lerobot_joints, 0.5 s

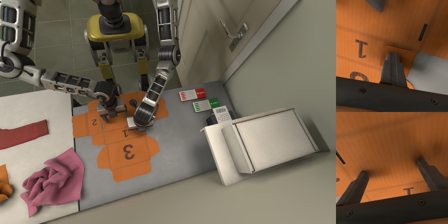R joints 59 26 -89 94 49 -75 70, 437 -70 16, 21 1 -98, -5 100 0, 90. L joints 44 2 -42 60 38 -88 37, 510 22 22, 1 -20 -98, -5 98 -20, 0. Torso joints 451. Base. Camera 699 50 757, -31 18 -93, 22 97 11
{"right_j1.pos": 58.5, "right_j2.pos": 25.6, "right_j3.pos": -89.1, "right_j4.pos": 94.2, "right_j5.pos": 48.8, "right_j6.pos": -75.4, "right_j7.pos": 70.4, "right_grip.pos": 81, "left_j1.pos": 43.7, "left_j2.pos": 1.8, "left_j3.pos": -41.5, "left_j4.pos": 60.4, "left_j5.pos": 37.9, "left_j6.pos": -87.7, "left_j7.pos": 37.2, "left_grip.pos": 0, "t1.pos": 450.7, "forward.pos": 0.0, "left.pos": 0.0, "turn_left.pos": 0.0}

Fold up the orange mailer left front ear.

{"right_j1.pos": 57.7, "right_j2.pos": 25.2, "right_j3.pos": -89.8, "right_j4.pos": 92.6, "right_j5.pos": 48.1, "right_j6.pos": -74.2, "right_j7.pos": 70.1, "right_grip.pos": 82, "left_j1.pos": 37.6, "left_j2.pos": 14.6, "left_j3.pos": -43.5, "left_j4.pos": 91.4, "left_j5.pos": 39.1, "left_j6.pos": -106.6, "left_j7.pos": 48.8, "left_grip.pos": 0, "t1.pos": 450.7, "forward.pos": 0.1, "left.pos": 0.0, "turn_left.pos": 0.0}
